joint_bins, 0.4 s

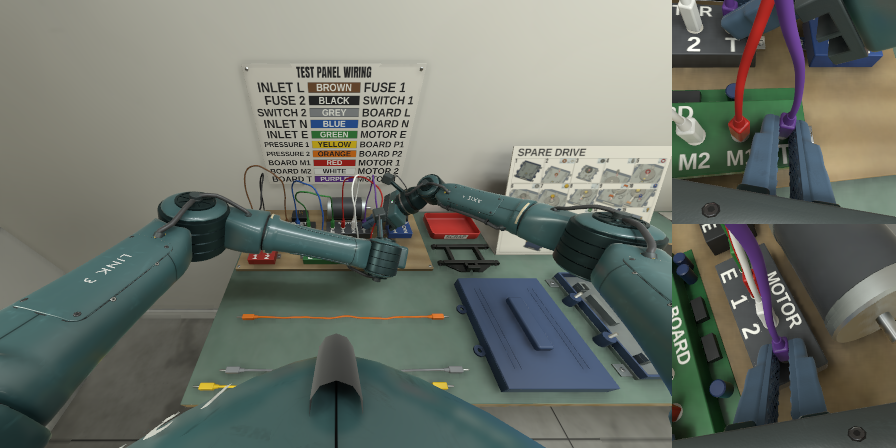R joints 74 30 -91 60 -55 48 -67, 611 -95 53, 18 69 -70, 97 -24 0, 10. L joints 78 -1 -106 87 -149 69 93, 506 -119 52, 69 -18 -71, -26 -97 0, 10. Torso joints 423. Base. Head 0 43. Camera 112 0 516, 73 0 -68, 0 -100 0

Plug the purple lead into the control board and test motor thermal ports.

128 128 128 128 128 128 128 57 128 129 128 128 127 128 128 57 128 128 128 128 128 128
